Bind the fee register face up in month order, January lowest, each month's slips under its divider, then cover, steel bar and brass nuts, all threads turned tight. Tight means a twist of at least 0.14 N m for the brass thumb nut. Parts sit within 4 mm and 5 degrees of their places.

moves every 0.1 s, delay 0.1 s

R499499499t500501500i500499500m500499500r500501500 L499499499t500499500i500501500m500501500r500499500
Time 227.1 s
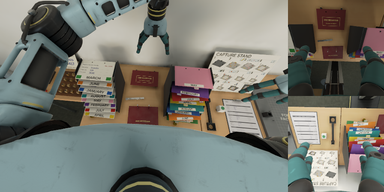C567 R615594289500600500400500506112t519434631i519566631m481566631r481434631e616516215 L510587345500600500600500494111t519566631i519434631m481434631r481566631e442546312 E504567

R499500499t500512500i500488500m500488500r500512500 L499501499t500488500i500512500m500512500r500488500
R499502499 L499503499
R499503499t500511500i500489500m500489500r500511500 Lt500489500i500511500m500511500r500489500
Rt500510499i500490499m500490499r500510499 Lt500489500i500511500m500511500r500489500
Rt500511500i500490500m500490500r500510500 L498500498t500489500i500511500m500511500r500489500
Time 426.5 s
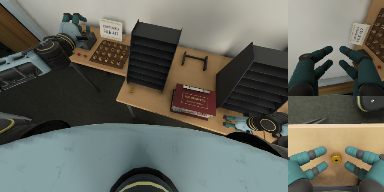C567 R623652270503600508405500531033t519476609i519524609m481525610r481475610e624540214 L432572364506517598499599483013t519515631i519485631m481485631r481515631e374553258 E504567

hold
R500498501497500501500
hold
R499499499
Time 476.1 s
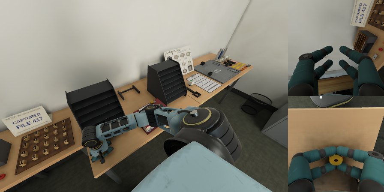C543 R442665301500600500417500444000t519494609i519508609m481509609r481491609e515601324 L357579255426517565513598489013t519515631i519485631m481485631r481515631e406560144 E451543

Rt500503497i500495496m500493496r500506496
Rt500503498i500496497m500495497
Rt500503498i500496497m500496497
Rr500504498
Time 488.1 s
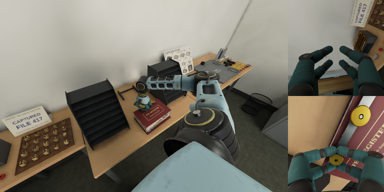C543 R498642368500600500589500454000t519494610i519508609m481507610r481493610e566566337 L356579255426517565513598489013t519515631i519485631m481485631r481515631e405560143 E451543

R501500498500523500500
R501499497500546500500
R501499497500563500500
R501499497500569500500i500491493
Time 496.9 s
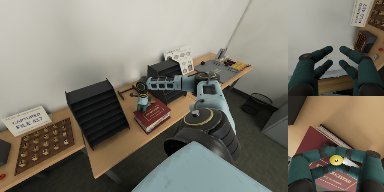C544 R499643367499600500536501593000t519494608i519505608m481504608r481497608e566566337 L357579255426517565513598489013t519515631i519485631m481485631r481515631e405560143 E451543

R501499498500571500500
R501499498500571500500
R501499497500571500500i500492494r500509493
R501499497500568500500r500508493
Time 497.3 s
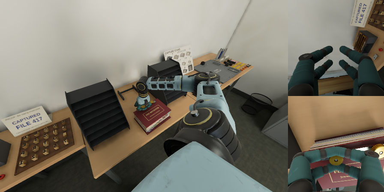C544 R499643367499600500594501534000t519497607i519503607m481504608r481497608e566567337 L357579255426517565513598489013t519515631i519485631m481485631r481515631e405560143 E451543

R501499497500548500500t500501499i500497496m500495495r500504495
R500499497500522500500t500494501i500505500m500504499r500496499
R500499498500485500500t500490502i500511501m500510501r500490501
R500498498501456500500t500490502i500512501m500511501r500489501
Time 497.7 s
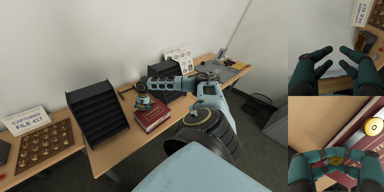C544 R499643367499600499599501484000t519494607i519504607m481505607r481495607e566567337 L357579254426517565513598489013t519515631i519485631m481485631r481515631e405560143 E451543

R500498498501437500500t500491502i500512502m500510502r500489502
R501499499501430500500m500504501r500495501
R501500499501429500500t500499500i500502500m500501500r500499500
R501500500501429500500t500501500i500499500
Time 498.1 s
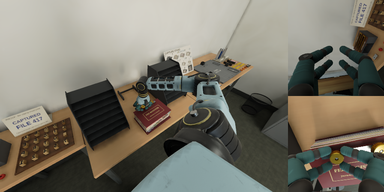C543 R499642367500600500585500553017t519484609i519516609m481515609r481485609e566568337 L356579255426517565513598489013t519515631i519485631m481485631r481515631e405560144 E451543

R501500500500429500500t500502500i500498500e499497501
R500499499500429500500
R500499499500429500500
R500499499500429500500
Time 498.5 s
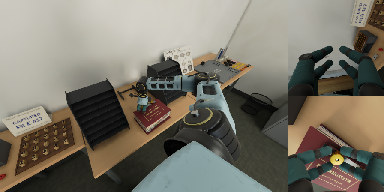C543 R498643367500600500515500599013t519485609i519515609m481515609r481486609e566567337 L356579255426517565513598489013t519515631i519485631m481485631r481515631e405560143 E451543

R501499500500429500500
R501500500500429500500
R501500499500429501500
R501500499500429501500
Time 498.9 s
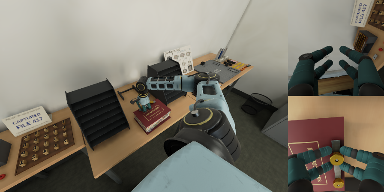C543 R499643367500600500435500576013t519486609i519515609m481515609r481486609e566567337 L356579255426517565513598489013t519515631i519485631m481485631r481515631e405560143 E451543

R501499499500429500500
R500499499501429500500
R500499499501429500500
R500499499501429500500
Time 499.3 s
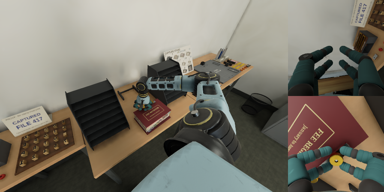C543 R499643367499600500400499501013t519486609i519515609m481515609r481486609e566567337 L356579255426517565513598489013t519515631i519485631m481485631r481515631e405560143 E451543

R501499499500429500500
R501500499500429500500
R500500499500429500500
R500500499501429500500e499498501
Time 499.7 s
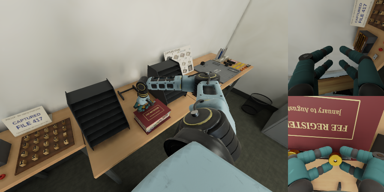C543 R499643367499600499433499425013t519486609i519515609m481515609r481486609e566567337 L356579255426517565513598489013t519515631i519485631m481485631r481515631e405560143 E451543

R500499500501429500500
R501499500501429500500
R501499499501429500500
R501499499501429500500t500505500i500495500m500495500r500505500
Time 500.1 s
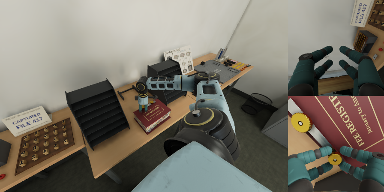C543 R499643367500600500512500401013t519486609i519515609m481515609r481486609e566566337 L356579255426517565513598489013t519515631i519485631m481485631r481515631e405560143 E451543

R501499499500429500500
R500500499500433500500t500505500i500495500m500495500r500505500
R500500499500453500500t500505500i500495500m500495500r500505500
R500499499500475501500t500505500i500495500m500495500r500505500
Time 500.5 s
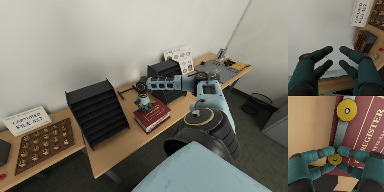C543 R499643367500600499581500442003t519491609i519510609m481510609r481490609e566566337 L356579255426517565513598489013t519515631i519485631m481485631r481515631e405560143 E451543

Rt500504500i500495500m500495500r500505500
Rt500501498i500498498m500499498r500502498
Rt500503496i500495495m500496495r500505495
R500500498501504500500t500505494i500491491m500492492r500509491
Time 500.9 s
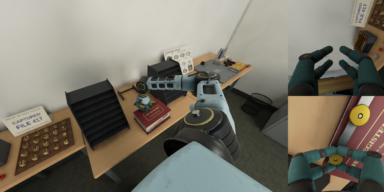C543 R499642367499600499588500453000t519493609i519507610m481507609r481493610e566566337 L356579255426517565513598489013t519515631i519485631m481485631r481515631e405560143 E451543

R500499498501524500500t500508492i500487488m500488489r500513488
R500499498500547500500
R501498498500564500500t500508495i500488490m500489491r500512490
R500498498500570500500m500488491r500512490
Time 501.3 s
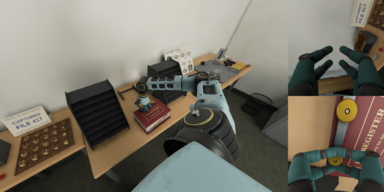C544 R499643367499600500568500427000t519497605i519503606m481505606r481495607e566566337 L357579255426517565513598489013t519515631i519485631m481485631r481515631e405560143 E451543

R500498498500571499500e499498501
R500498498499571500500i500490491r500513490
R500498499499571500500t500507496i500489491
R501499499500571500500r500513489
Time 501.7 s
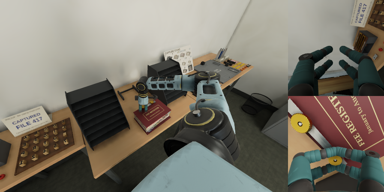C544 R499643367499600500490500400000t519497606i519503607m481505607r481495608e566566337 L357579255426517565513598489013t519515631i519485631m481485631r481515631e405560143 E451543

R501499499500571500500t500507495m500488490
R501499498500572500500m500487490r500514489
R501499498499572500500
R501499498499571500500
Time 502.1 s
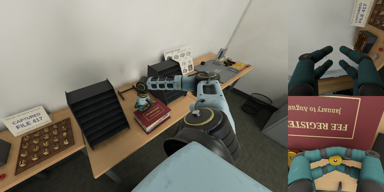C544 R499643367500600500418500442000t519497607i519504608m481504607r481496608e566566337 L357579255426517565513598489013t519515631i519485631m481485631r481515631e406560143 E451543

R501499498500571500500t500508494i500488489
R501499498500571500500
R501499498500571500500
R501499498500571500500t500507495i500489490m500489491r500511490
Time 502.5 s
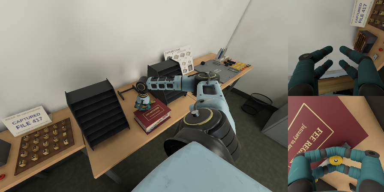C544 R499643367500600500403500524000t519497607i519503607m481503607r481497608e566567337 L357579255426517565513598489013t519515631i519485631m481485631r481515631e405560143 E451543

R501499498500571500500
R501499498500571500500i500489491
R501499498500571500500t500506496m500490492r500510491e499497501
R501499498500571500500i500490492
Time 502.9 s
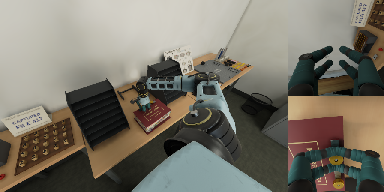C544 R499643367500600499454501589000t519497607i519504608m481503607r481497608e566567337 L357579255426517565513598489013t519515631i519485631m481485631r481515631e405560143 E451543

R501499498500571500500m500490493r500509492
R501499498500571500500t500505497i500491493m500491494r500508493
R501499498500571500500i500492493m500492494
R501499498500571500500t500504497i500492494m500493495r500507494
